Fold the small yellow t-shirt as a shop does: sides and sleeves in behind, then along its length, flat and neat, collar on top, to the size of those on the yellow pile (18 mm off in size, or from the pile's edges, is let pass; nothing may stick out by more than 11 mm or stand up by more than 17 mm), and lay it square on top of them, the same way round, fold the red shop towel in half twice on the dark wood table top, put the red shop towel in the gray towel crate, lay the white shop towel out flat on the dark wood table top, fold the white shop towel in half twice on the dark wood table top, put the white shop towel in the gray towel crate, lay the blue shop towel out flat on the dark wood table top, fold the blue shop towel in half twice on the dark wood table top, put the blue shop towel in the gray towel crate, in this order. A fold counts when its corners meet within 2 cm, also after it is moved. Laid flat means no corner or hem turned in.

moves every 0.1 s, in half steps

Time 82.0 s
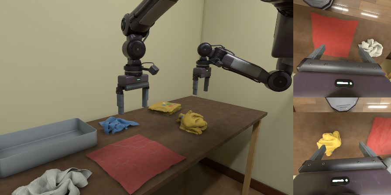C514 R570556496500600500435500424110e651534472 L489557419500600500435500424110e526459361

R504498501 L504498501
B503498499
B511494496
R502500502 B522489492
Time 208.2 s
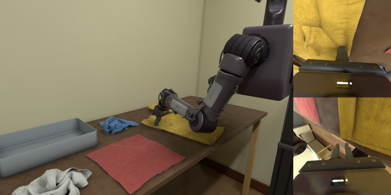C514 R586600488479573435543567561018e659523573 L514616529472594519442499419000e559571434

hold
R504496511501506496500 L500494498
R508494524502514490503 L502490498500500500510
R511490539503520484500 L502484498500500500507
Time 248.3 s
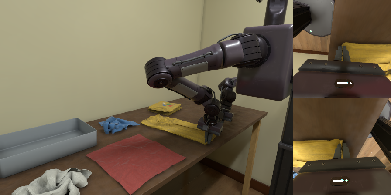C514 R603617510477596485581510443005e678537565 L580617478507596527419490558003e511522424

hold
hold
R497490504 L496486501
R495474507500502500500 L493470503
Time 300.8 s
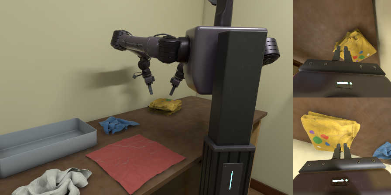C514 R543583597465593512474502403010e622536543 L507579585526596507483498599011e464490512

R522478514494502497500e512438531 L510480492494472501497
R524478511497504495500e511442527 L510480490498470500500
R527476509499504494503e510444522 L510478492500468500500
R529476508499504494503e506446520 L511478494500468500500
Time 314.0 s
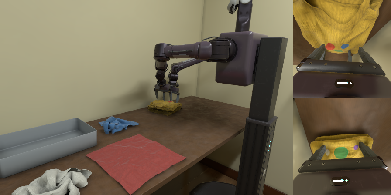C514 R546609634490598482586500450110e621509632 L533598622519593533414500550110e521505528

R502504498
R503506496
R503506496
R502506498
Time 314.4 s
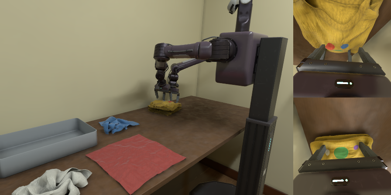C514 R546610634490598482586500450110e621510632 L533598622519593533414500550110e521505528

R502506498
R502506498
R502506498
R502506498
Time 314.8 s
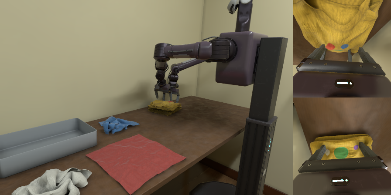C514 R546611634489598482586500449110e620511632 L533598622519593533414500550110e521505528

R502506498
R502498498
hold
hold
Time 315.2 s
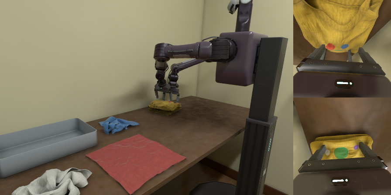C514 R546611634490598482586500450110e620510632 L533598622519593533414500550110e521505528

hold
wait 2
L500506498
L500518498
L501526496
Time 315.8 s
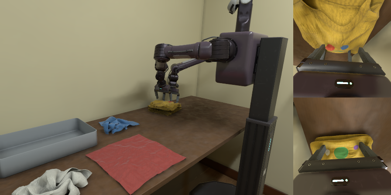C514 R546611634490598482586500450110e620510632 L533600622519593533414500550110e522506529

L499530494
L498526491
L496522489
L491516482
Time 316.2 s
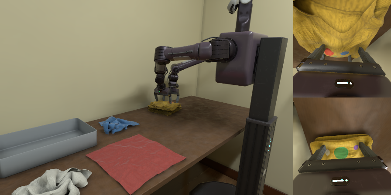C514 R546611634490598482586500450110e620510632 L532605620519593533414500550110e522510528

L488512475
L485506471
L486504469
L485500471
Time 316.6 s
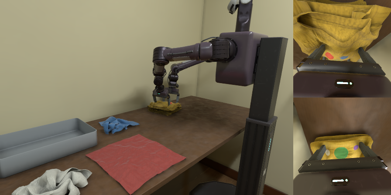C514 R546611634489598482586500450110e620510632 L529607615519592533414500550110e519510524

L485500471
L485500471
L485500471
L485498473
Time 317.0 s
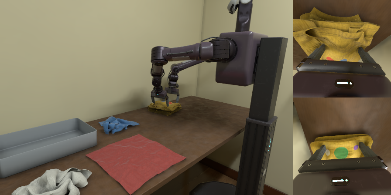C514 R546611634489598482586500450110e620510632 L526607609519592533414500550110e517510518

L487498473e494490487
L488500477
L493500484
R504502499 L498500489
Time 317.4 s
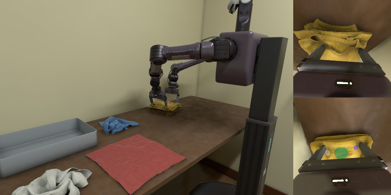C514 R546611634490598482586500449110e620510632 L523607604519593533414500550110e515508514

hold
hold
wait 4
L501500496
L498500491
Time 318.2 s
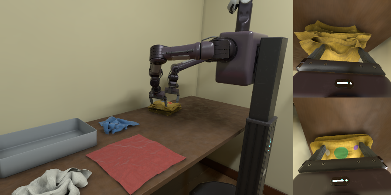C514 R546611634490598482586500450110e620510632 L523607604519593533414500550110e515508514

L493500484
L492500480
L492500480
L491502482
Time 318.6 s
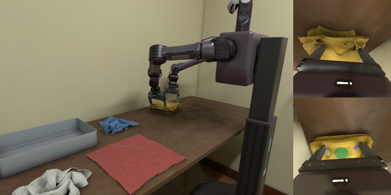C514 R546611634489598482586500450110e620510632 L521608600519593533414500550110e514508510

L493502484
L496500487
L498500491
hold
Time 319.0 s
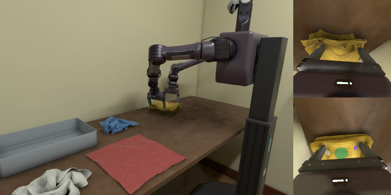C514 R546611634489598482586500450110e620510632 L519608598519592533414500550110e514508508

hold
hold
hold
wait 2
L501498496
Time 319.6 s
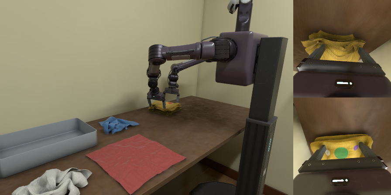C514 R546611634490598482586500450110e620510632 L519608598519593533414500550110e514508508

L498498491
L494498487
L494498487
L496496489
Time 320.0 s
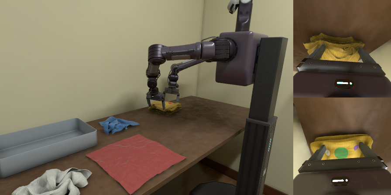C514 R546611634490598482586500450110e620510632 L518608595519593533413500550110e513508506

L498490489
L502480492
L503472496
L508466500
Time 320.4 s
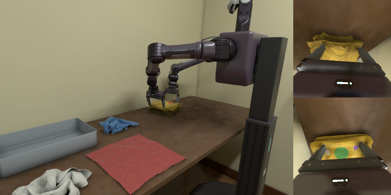C514 R546611634490598482586500450110e620510632 L518603594519593533414500550110e512506504

L516462501
L522454504
L525448507
L525454509e503478507
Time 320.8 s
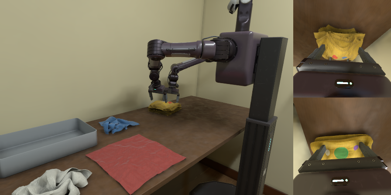C514 R546611634490598482586500450110e620510632 L522593595519592533414500550110e512502502

L519466506e500482508
L512482502e500488508
L506494501e500496508
Le499506506
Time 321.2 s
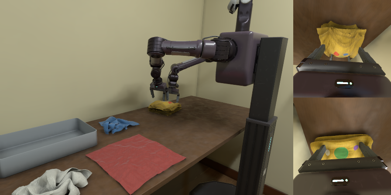C514 R546611634490598482586500450110e620510632 L524590596519593533414500550110e512499503

hold
L500498498
hold
hold
L516500511
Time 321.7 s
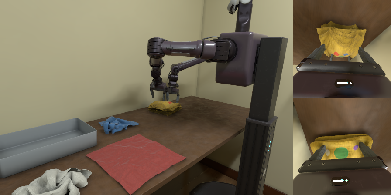C514 R546611634490598482586500450110e620511632 L524590596519593533414500550110e512500502

L532504526
L545508539
L552512547
L552516547e515510560
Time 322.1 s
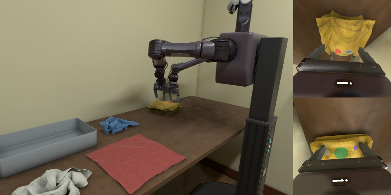C514 R546611634490598482586500450110e620511632 L532592604519593533414500550110e514502510

L545520541
L536522535
L530526532
L523530529
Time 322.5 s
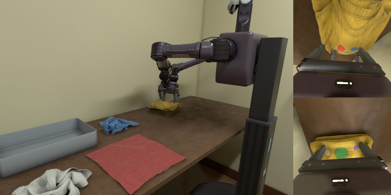C514 R546611634490598482586500450110e620511632 L540597612519593533414500550110e517505520

L518534524
L510532512
L502530498
L493524484
